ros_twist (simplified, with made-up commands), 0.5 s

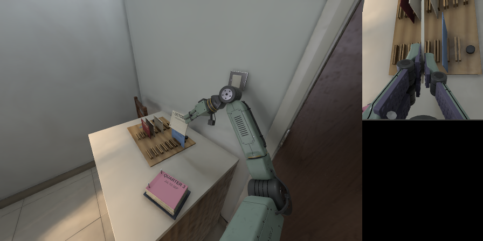R 801 91 237, 25 70 -66, 71 -60 -36, 3. Base. Camera 245 18 551, 85 17 -50, 20 -98 0

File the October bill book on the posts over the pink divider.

twist: {linear: {x: -0.182, y: -0.020, z: -0.032}, angular: {x: 0.34, y: 0.60, z: 0.08}}
gripper: {position: 0.000}
cmd_vel: {linear: {x: 0.000, y: 0.000}, angular: {z: 0.000}}
